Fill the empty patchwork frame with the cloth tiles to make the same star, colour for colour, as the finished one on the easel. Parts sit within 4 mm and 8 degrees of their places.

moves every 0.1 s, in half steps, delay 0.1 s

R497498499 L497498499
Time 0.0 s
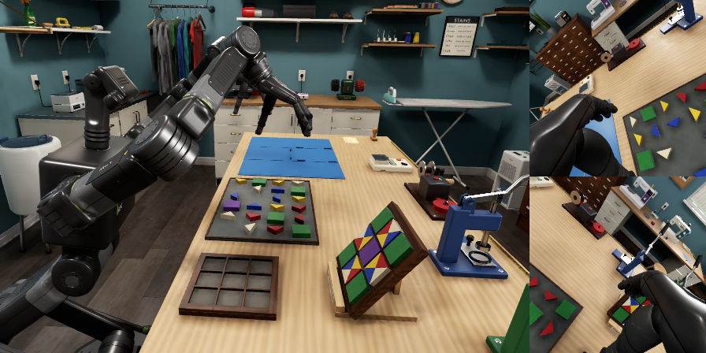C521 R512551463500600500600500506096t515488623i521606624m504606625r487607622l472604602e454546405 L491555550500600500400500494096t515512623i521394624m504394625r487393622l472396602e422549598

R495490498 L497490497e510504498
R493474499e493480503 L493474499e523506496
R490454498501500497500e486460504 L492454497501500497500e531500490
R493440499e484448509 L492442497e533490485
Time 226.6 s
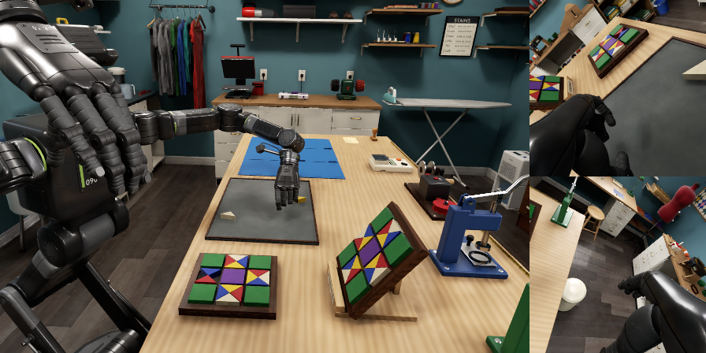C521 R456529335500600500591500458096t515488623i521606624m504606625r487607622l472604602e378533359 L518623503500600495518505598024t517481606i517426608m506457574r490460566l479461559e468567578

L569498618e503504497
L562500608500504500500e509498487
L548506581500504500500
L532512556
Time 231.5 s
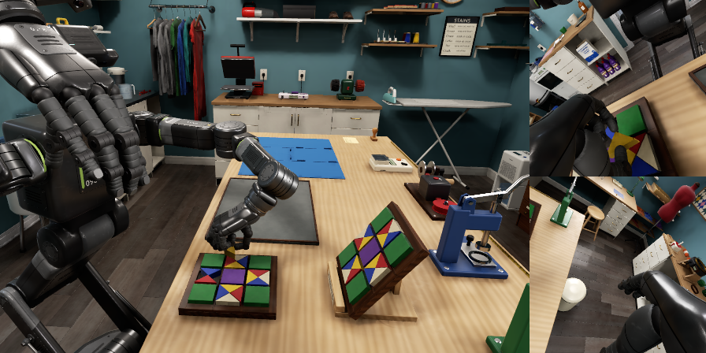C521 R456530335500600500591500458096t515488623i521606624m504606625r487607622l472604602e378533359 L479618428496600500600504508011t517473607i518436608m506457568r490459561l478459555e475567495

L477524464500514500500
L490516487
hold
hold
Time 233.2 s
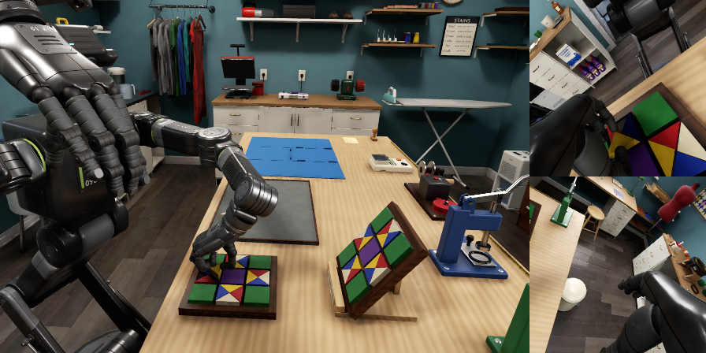C521 R456529335500600500591500458096t515488623i521606624m504606625r487607622l472604602e378533360 L473623417506600500600494495011t517473607i518437608m506457568r490459561l478459555e468567483

L499508503500500509500
L497506503500500511500
L494502507500500511500
L493500508500500509500
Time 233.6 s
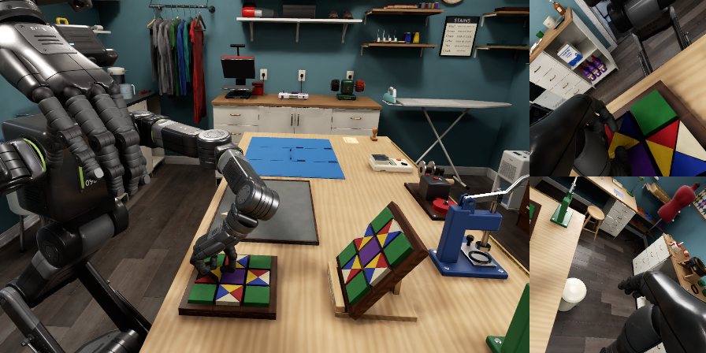C521 R456529335500600500591500458096t515488623i521606624m504606625r487607622l472604602e378533360 L473625417502600500600498496011t517473607i518437608m506457568r490459561l478459555e467569482

L493498508501500506500
L496500506
L497502503
L497506503
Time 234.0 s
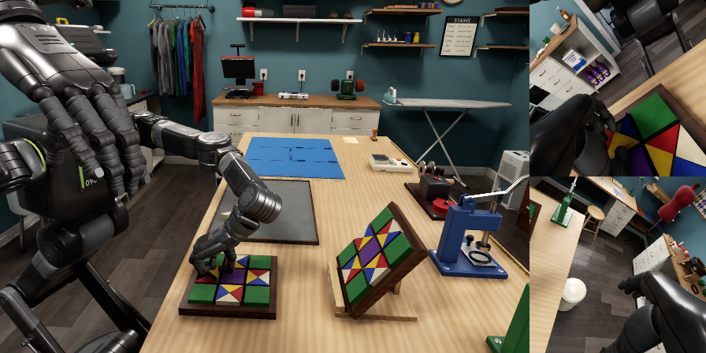C521 R456529335500600500591500458096t515488623i521606624m504606625r487607622l472604602e378533360 L472625418498600500600502496011t517473607i518437608m506457568r490459561l478459555e467571482

L497506503
L500504504
L503500503t499498499i500503499
Lt500499500i500501500
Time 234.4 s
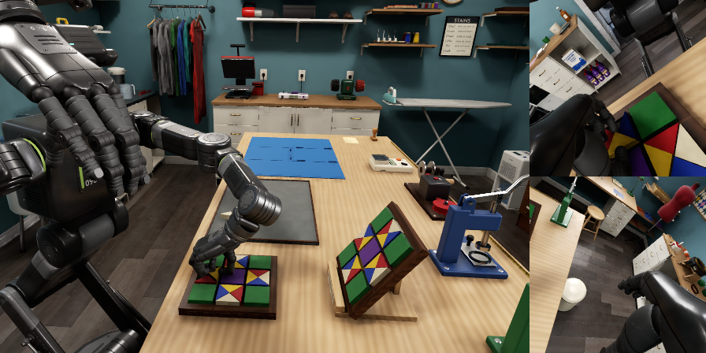C521 R456529335500600500591500458096t515488623i521606624m504606625r487607622l472604602e378533360 L472627418498600500600502496011t517473607i518437608m506457568r490459561l478459555e467571482

Lt500501500i500499500
Lt500502500i500499500
Lt500503500i500498500
Lt500501500i499496500m500500503r500500502l500500502
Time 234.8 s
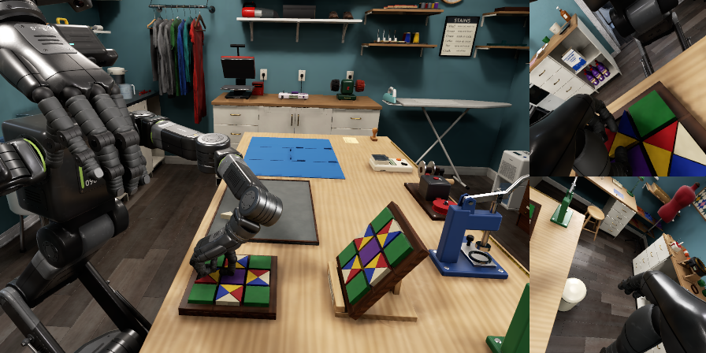C521 R456529335500600500591500458096t515488623i521606624m504606625r487607622l472604602e378533360 L472627418498600501600502496012t517474607i518436608m506457568r490459561l478459555e466572482

Lt500499500m500500504r500501503l501501503
Lt500498499m500500504r500501504
Lt500499499m500500503r500500502l500501503
Lr500500502
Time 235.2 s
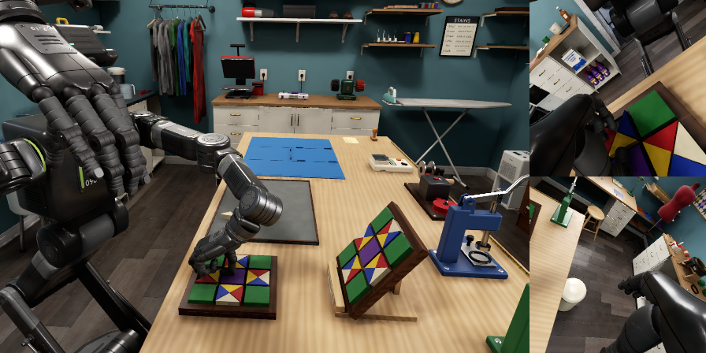C521 R456529335500600500591500458096t515488623i521606624m504606625r487607622l472604602e378533360 L472627418498600500600502496014t517474607i517432608m506457572r490460564l479460558e466572482

Ll500500501
hold
L500490509498498501500t499506500i499495499
L500476520498492501500t499507501i499494500
L501470541500482500500t500505500e548478573
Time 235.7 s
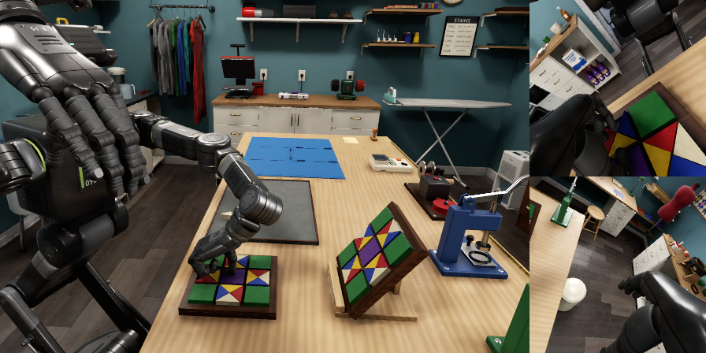C521 R456530335500600500591500458096t515488623i521606624m504606625r487607622l472604602e378533360 L473626419498600500600502496019t517477606i517429608m506457574r490460566l478461559e467571482

L503478569500470500500i500498500e565480613
L502490591500458500500e569486647
L502496611499450503500e560492666
L501498623499444503500e543490678
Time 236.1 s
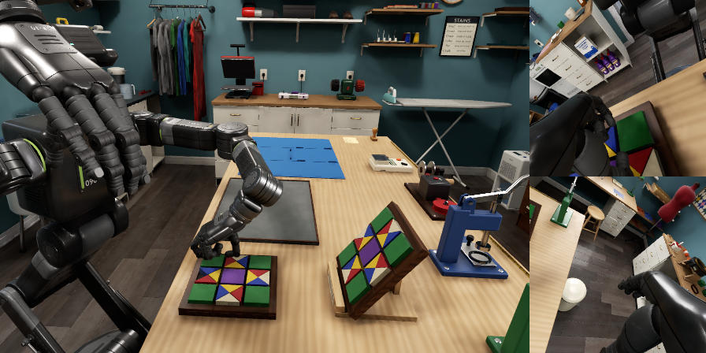C521 R456529335500600500591500458096t515488623i521606624m504606625r487607622l472604602e378532360 L473623431498600500598502517024t517480606i517426608m506457574r490460566l478461559e478568502

L502496631499440503500e524490689
L500496632499438503500e504490683
L501498633499438503500e483490681
L502498635499438503500e464490681
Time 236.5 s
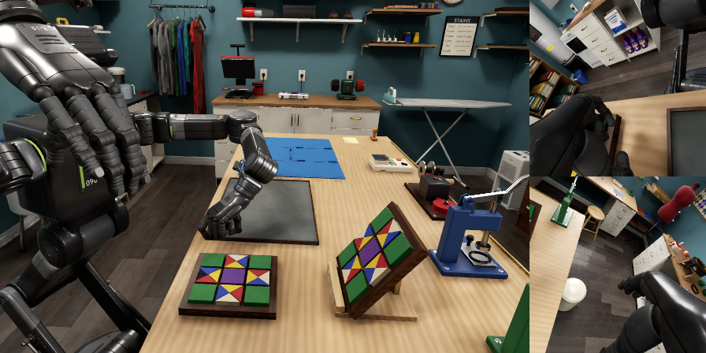C521 R456529335500600500591500458096t515488623i521606624m504606625r487607622l472604602e378533359 L474623455498600498584503554024t517480606i517426608m506457574r490460566l478461559e483566537

L502498635498438501500e444492677
L501500638501436502500e426496670
L502498635500436500500e408502660
L501498627501440502500e399504640
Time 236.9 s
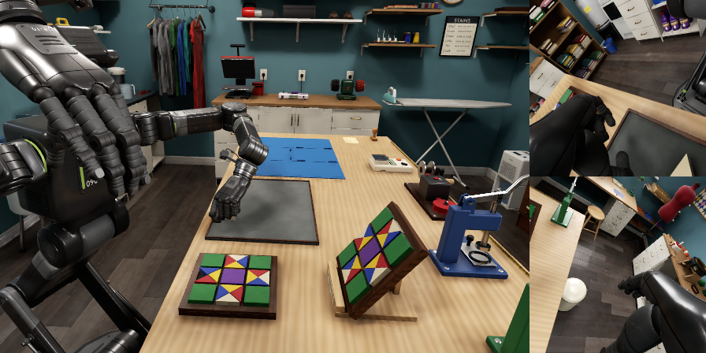C521 R456529335500600500591500458096t515488623i521606624m504606625r487607622l472604602e378533360 L474623481498600496555504583024t517480606i517426608m506457574r490460566l478461559e473564571

L501508603500452500500
L501514570500468500500
L500514535500484500500
L500506511
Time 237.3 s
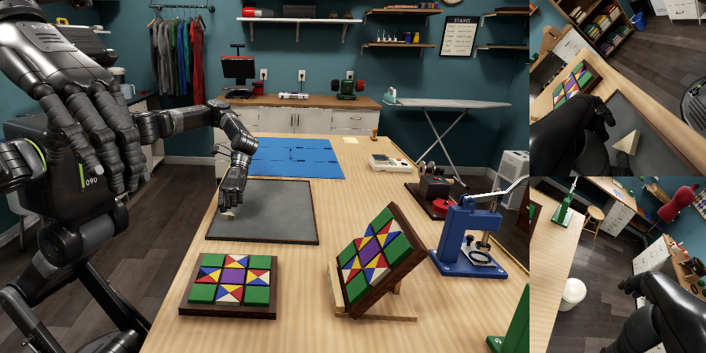C521 R456529336500600500591500458096t515488623i521606624m504606625r487607622l472604602e378533360 L474625498499600495529505596024t517480606i517426608m506457574r490460566l478461559e456566592

hold
hold
hold
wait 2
L500498500
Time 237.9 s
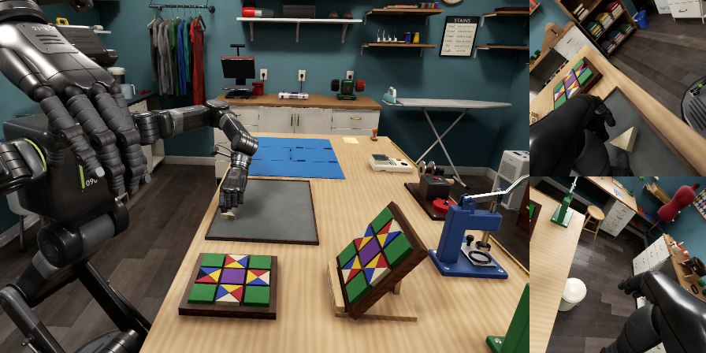C521 R456529335500600500591500458096t515488623i521606624m504606625r487607622l472604602e378533360 L474625499499600495528505596024t517480606i517426608m506457574r490460566l478461559e455566594

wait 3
L499508498
L499516498
L499522498
L500518500500498500500t500498500i500502500
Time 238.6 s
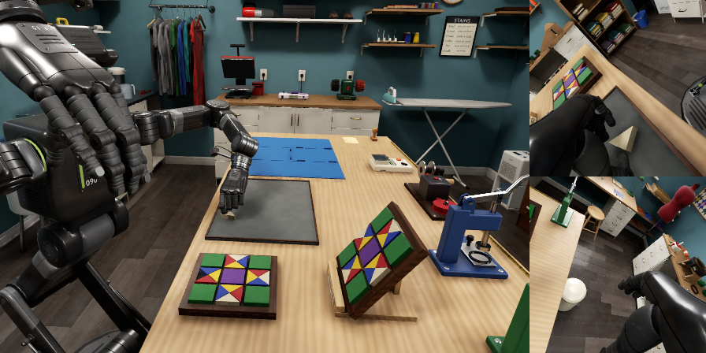C521 R456529335500600500591500458096t515488623i521606624m504606625r487607622l472604602e378533360 L475627499499600496528505596024t517480606i517426608m506457574r490460566l478461559e455566593

L500514500
L498508501t500499500i500502500
L498504501t500496500i500505500
Lt500496500
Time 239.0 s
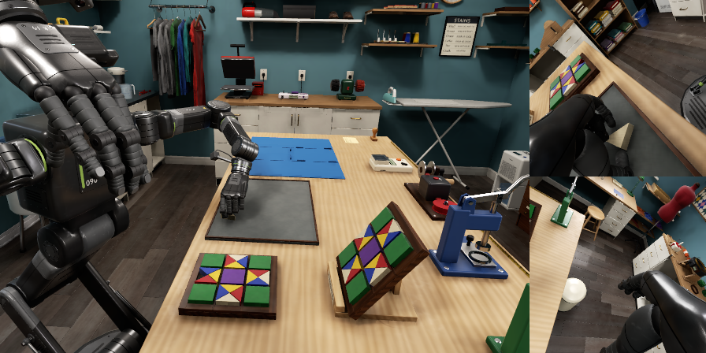C521 R456529335500600500591500458096t515488623i521606624m504606625r487607622l472604602e378533360 L475630498499600496527504596021t517479606i517428608m506457574r490460566l478461559e456567593

Lt500496500i500505500
Li500505500
Lt501498500i501505500
Lt501498500i501505500
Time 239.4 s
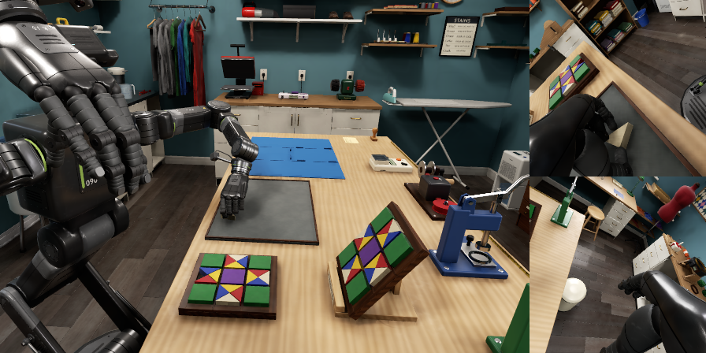C521 R456529335500600500591500458096t515488623i521606624m504606625r487607622l472604602e378533360 L475630498499600496527504596014t517474606i517434608m506457574r490460566l478461559e456567593

Lt500499500i500501500
Li500502499m500500499r500500499l501500499
Lt500499499m500500497r500499498l501500498
Lt500498499i501504499r500500497l500500497
L498496501m500500497r500500497
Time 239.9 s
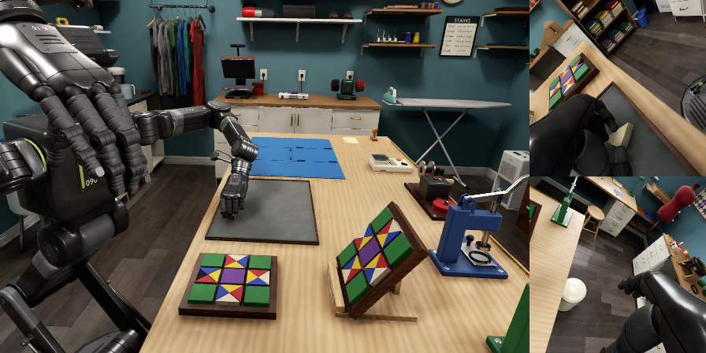C521 R456529335500600500591500458096t515488623i521606624m504606625r487607622l472604602e378533360 L475630498499600496527504596012t517473606i518436608m507457572r490460564l479461558e456567593

L497490499m500500497r500499498l500499498
L499474498500502500500r500499498
L498458490500506500500
L493446461500520500500
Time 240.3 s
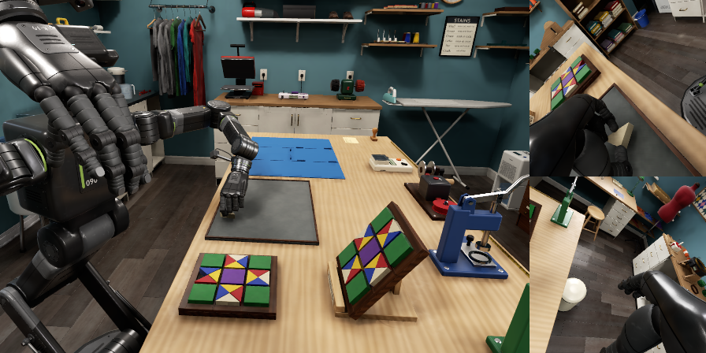C521 R456529335500600500591500458096t515488623i521606624m504606625r487607622l472604602e378533360 L475627498499600496528505596011t518473607i518436609m507457569r490459561l478460556e456567593

L488446426500536500500
L486458392500550500500e591476391
L484476378500558500500e596480362
L482490374500560500500e586486347
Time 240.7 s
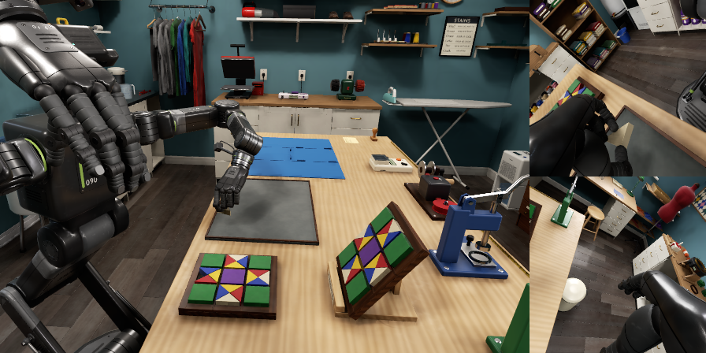C521 R456529335500600500591500458096t515488623i521606624m504606625r487607622l472604602e378533360 L473619484498600496550505586011t518473607i518436609m507457569r490459561l478460555e466564582

L482496374500560500500
L482496379500558500500
L481498381500558500500
L480498384498558501500e520510337
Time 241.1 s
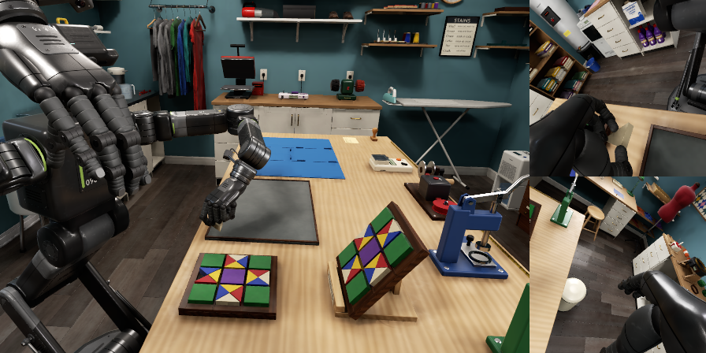C521 R456530335500600500591500458096t515488623i521606624m504606625r487607622l472604602e378533359 L470618460496600498579504561011t518473607i518436609m507457569r490459561l478460555e481563552

L482500383497558499500e505506331
L484500387499556498500
L484498387499554498500
L483500391500552500500
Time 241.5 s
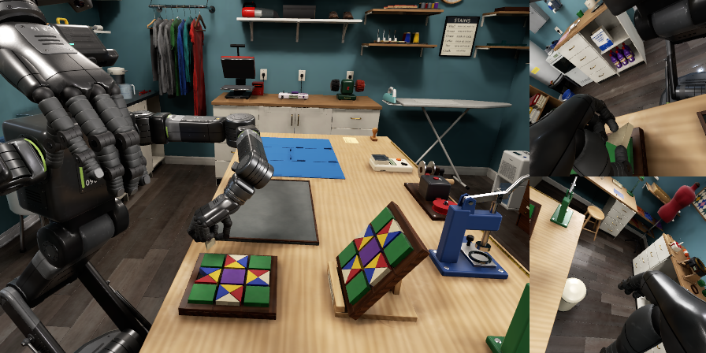C521 R456529335500600500591500458096t515488623i521606624m504606625r487607622l472604602e378533359 L467618437495600499596505527011t518473607i518436609m507457569r490459561l478460555e482565520

L485504399500550500500
L488516426499538498500
L493522455499524498500
L499518483
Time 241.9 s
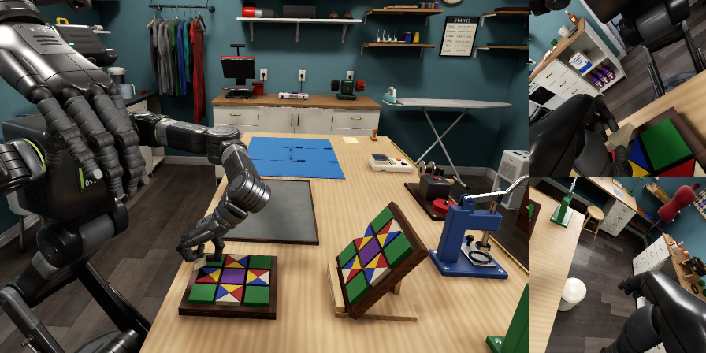C521 R456530334500600500591500458096t515488623i521606624m504606625r487607622l472604602e378533359 L465620420495600501600505497011t518473607i518436609m507457569r490459561l478460555e472568490

hold
L500500504
hold
hold
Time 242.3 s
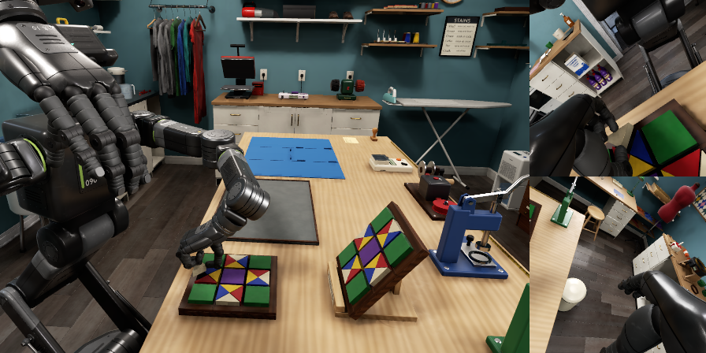C521 R456529335500600500591500458096t515488623i521606624m504606625r487607622l472604602e378532360 L465622418495600501600505495011t518473607i518436609m507457569r490459561l478460555e469570485

L498504501e497496493
L498508501498500501500
L499514503
L502514504
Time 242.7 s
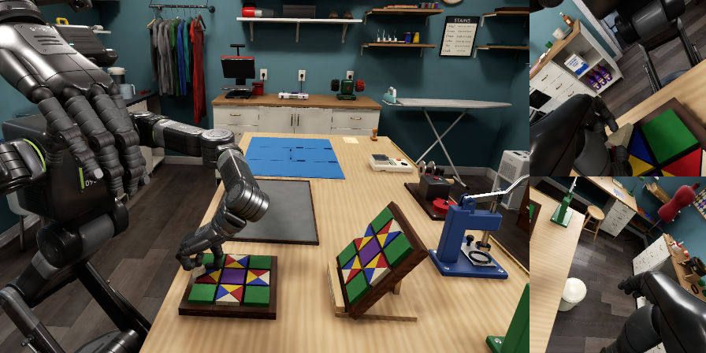C521 R456530335500600500591500458096t515488623i521606624m504606625r487607622l472604602e378533360 L464623418495600500600505495011t518473607i518436609m507457569r490459561l478460555e469569485

L506512504
L510506502
L507502501
L503502501
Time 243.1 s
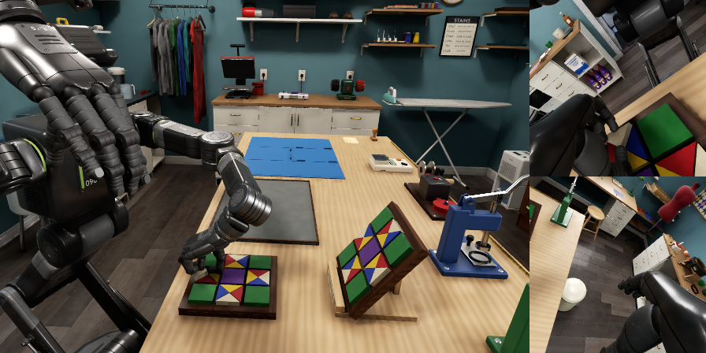C521 R456529335500600500591500458096t515488623i521606624m504606625r487607622l472604602e378533360 L466626418495600500600505495011t518473607i518436609m507457569r490459561l478460555e469571485

L501504502
L499506503
hold
L497502503i500503498
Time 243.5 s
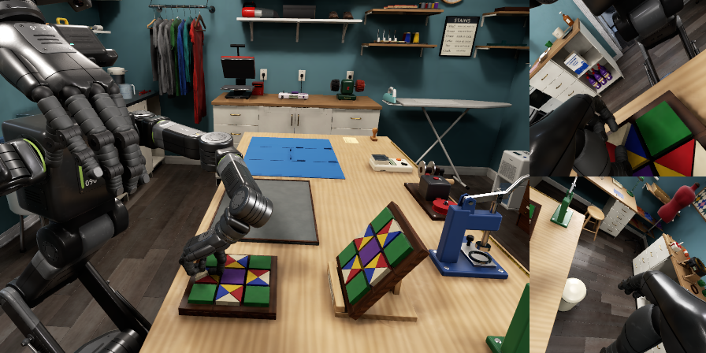C521 R456529335500600500591500458096t515488623i521606624m504606625r487607622l472604602e378533360 L466627418495600500600505495011t518473607i518436609m507457569r490459561l478460555e468571484

Lt500499500i500501500
Lt500501500i500499500
Lt500502500i500499500
L497498503t500503500i500498500
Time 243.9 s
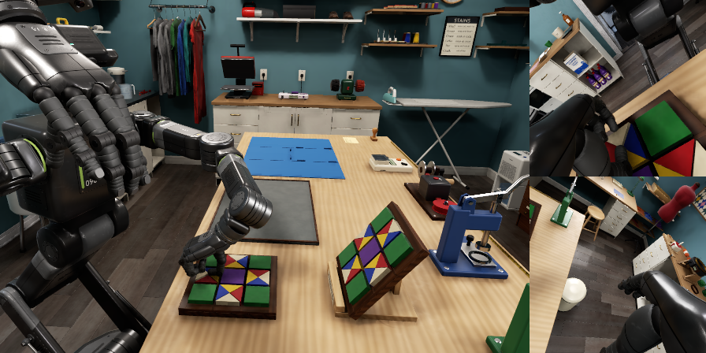C521 R456530335500600500591500458096t515488623i521606624m504606625r487607622l472604602e378533360 L466627418495600500600505495012t518473607i518436609m507457569r490459561l478460555e468572484

Li500498500
hold
Lt500501500
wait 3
Lt499501500
hold
L498498505
Lt500499500
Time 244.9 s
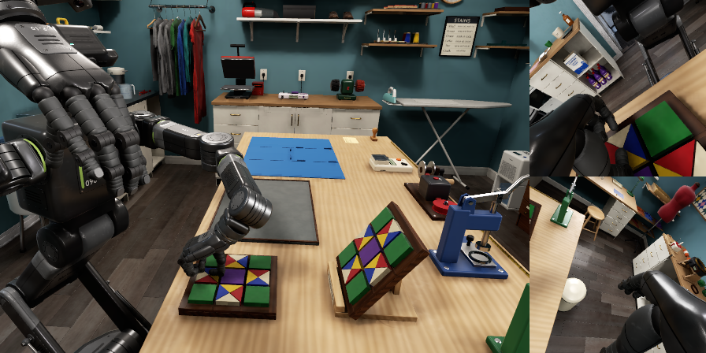C521 R456529335500600500591500458096t515488623i521606624m504606625r487607622l472604602e378533360 L466627418495600500600505495016t517477606i518434609m507457569r490459561l478460555e468572485

hold
hold
hold
L499480503t500506500i499493499m500500501r500500501l500500501
L499460503t498511503i498487499m500500503r500500502l500501502
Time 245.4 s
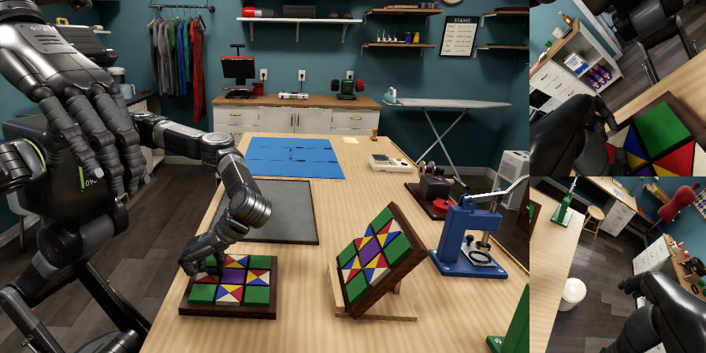C521 R456529335500600500591500458096t515488623i521606624m504606625r487607622l472604602e378533360 L466627418495600500600505495015t517476606i518434609m507457569r490459561l478460555e469572485

L499432503t498515511i497484508m500500504r500501503l500501503
L497412503t499514515i498484516m500500504r500501503e500452500
L498392505t500513514i499487515r500500502e497440499
L495386509499500498500t502507507r500500502l501500501e499438503
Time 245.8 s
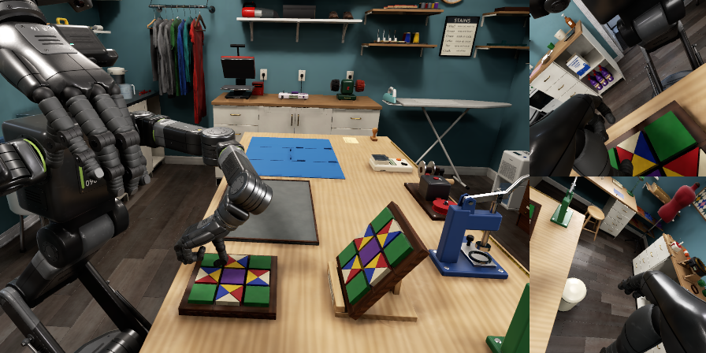C521 R456529335500600500591500458096t515488623i521606624m504606625r487607622l472604602e378533360 L466617418495600500600505495040t515491617i515415618m507457573r490460564l478461558e469566486

L487394524500500496500t501502502e509442520
L477416537499500494500e520452539
L475448547499500494500e525462550
L474478545500500496500t498501500e522482549
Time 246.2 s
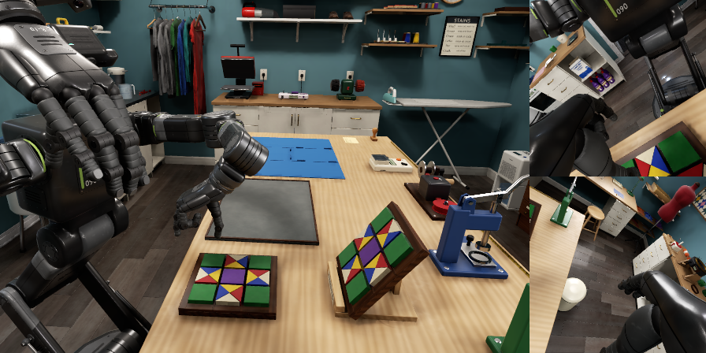C521 R456530335500600500591500458096t515488623i521606624m504606625r487607622l472604602e378533360 L464597421498600500600502495050t516497624i515408626m507457574r490460566l479461559e471555490

L483494530t499501500
L491498513
L499498503500500500500
hold
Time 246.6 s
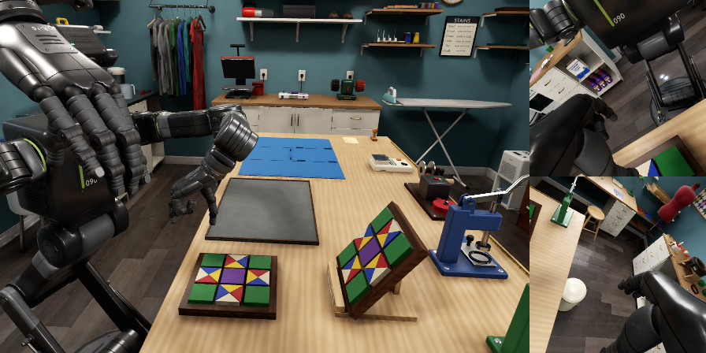C521 R456529335500600500591500458096t515488623i521606624m504606625r487607622l472604602e378533360 L460594427500600500600500495051t515498624i515408626m507457574r490460566l479461559e474552497

hold
hold
hold
hold
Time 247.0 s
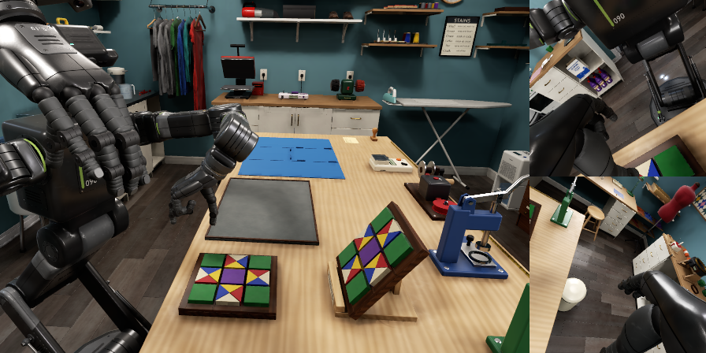C521 R456529335500600500591500458096t515488623i521606624m504606625r487607622l472604602e378533360 L461595427500600500600500495051t515498624i515408626m507457574r490460566l479461559e474552497

hold
hold
hold
hold
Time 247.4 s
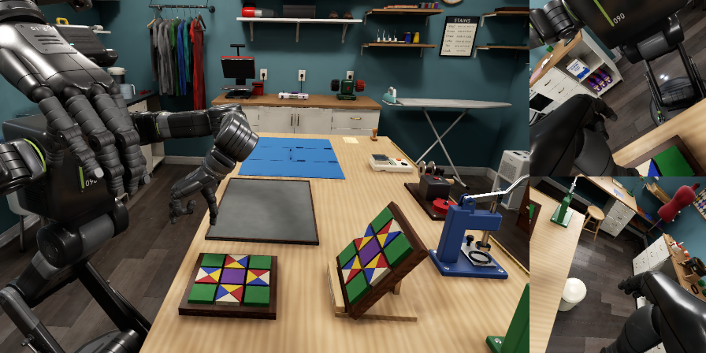C521 R456529335500600500591500458096t515488623i521606624m504606625r487607622l472604602e378533360 L461595427500600500600500495051t515498624i515408626m507457574r490460566l479461559e474552497

hold
hold
hold
hold
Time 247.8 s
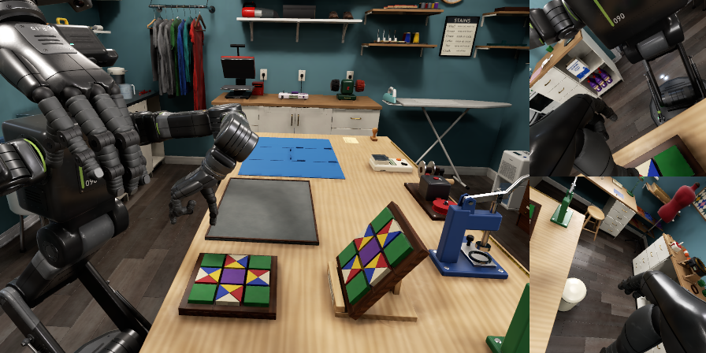C521 R456529335500600500591500458096t515488623i521606624m504606625r487607622l472604602e378533360 L461595427500600500600500495051t515498624i515408626m507457574r490460566l479461559e474552497

done
